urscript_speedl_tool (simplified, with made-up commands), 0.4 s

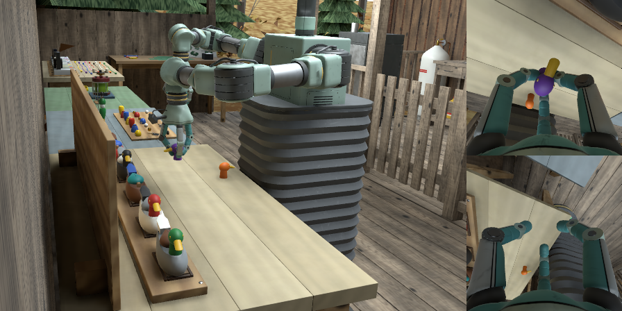R -191 324 1840, 0 100 0, 97 0 24, 47, tips 0 -31 147, 27 16 147, -27 16 147. L -153 407 1408, 2 100 0, -97 2 25, 17, tips 0 16 146, 15 -9 146, -14 -8 146. Base. Camera 507, 1 28 96, 100 -4 0

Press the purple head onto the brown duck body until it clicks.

right: speedl(in_tool([0.000, 0.000, 0.000, 0.00, 0.00, 0.00]), a=5)
right: rq_move(170)
right: set_thumb([0.000, 0.000, 0.000])
right: set_index([0.000, 0.000, 0.000])
right: set_middle([0.000, 0.000, 0.000])
left: speedl(in_tool([0.226, 0.070, -0.044, 0.00, -0.04, -1.60]), a=5)
left: rq_move(251)
left: set_thumb([0.000, 0.000, 0.000])
left: set_index([0.000, 0.000, 0.000])
left: set_middle([0.000, 0.000, 0.000])
set_base([0.000, 0.000, 0.000])
